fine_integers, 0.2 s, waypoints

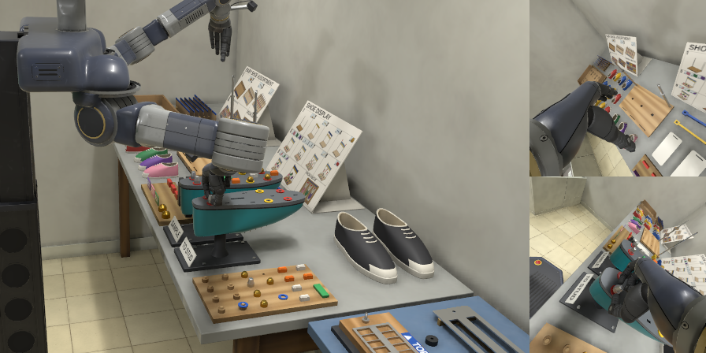R 350 -29 155, -1 5 -100, -8 100 5, 10, tips 17 29 107, 18 65 108, 6 43 73, -10 41 64, -22 40 58. L 539 558 429, -1 0 -100, -34 -94 0, 96, tips 15 12 123, 21 -106 124, 4 -106 125, -13 -107 122, -28 -104 102. Base. Camera -42 -1451 753, 33 88 -33, 94 -33 6
35024,-2899,15451,1311,-31349,-795,1048,1722,2881,10679,1772,6541,10780,619,4318,7336,-965,4071,6396,-2178,3988,5779,53924,55792,42879,30905,-5489,-80,9600,1506,1198,12309,2108,-10567,12423,400,-10621,12529,-1252,-10688,12155,-2814,-10438,10221,0,0,0

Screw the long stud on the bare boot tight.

34961,-2705,15489,7138,-30445,-778,1036,1727,2862,10670,1744,6497,10843,620,4325,7350,-964,4071,6579,-2151,3980,5861,53942,55830,42893,30881,-5510,-67,9600,1506,1198,12309,2108,-10567,12423,400,-10621,12529,-1252,-10688,12155,-2814,-10439,10221,0,3,-1
